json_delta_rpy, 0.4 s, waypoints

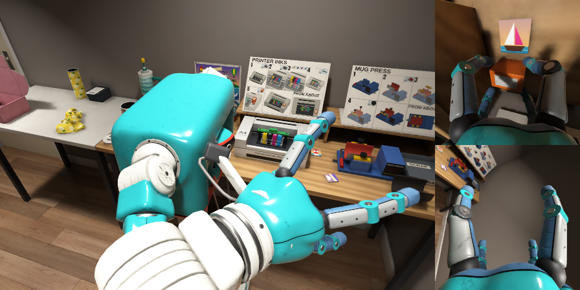R 360 -398 1456, 61 79 -10, 74 -53 41, 126, tips 0 -73 123, 72 0 123, 0 72 123, -72 0 123. L -18 780 868, 30 0 -95, -74 -63 -23, 70, tips 0 42 123, 41 0 123, 0 -42 124, -42 0 124. Base. Camera 296 -641 1665, -23 78 -58, 96 27 -1

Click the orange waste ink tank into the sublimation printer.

{"right": {"position": {"x": -0.1, "y": -0.1, "z": -0.4}, "rotation": {"roll": -0.1, "pitch": 0.2, "yaw": -0.1}, "thumb": {"thumb_x": 0.0, "thumb_y": 0.1, "thumb_z": 0.0}, "index": {"index_x": -0.1, "index_y": 0.0, "index_z": 0.0}}, "left": {"position": {"x": 1.3, "y": 0.3, "z": -3.9}, "rotation": {"roll": 0.1, "pitch": 0.0, "yaw": 0.0}, "grip": 0.38, "thumb": {"thumb_x": 0.0, "thumb_y": -10.6, "thumb_z": 0.1}, "index": {"index_x": -9.7, "index_y": 0.0, "index_z": -0.9}, "middle": {"middle_x": 0.0, "middle_y": 9.7, "middle_z": -0.9}, "ring": {"ring_x": 9.7, "ring_y": 0.0, "ring_z": -0.9}}}
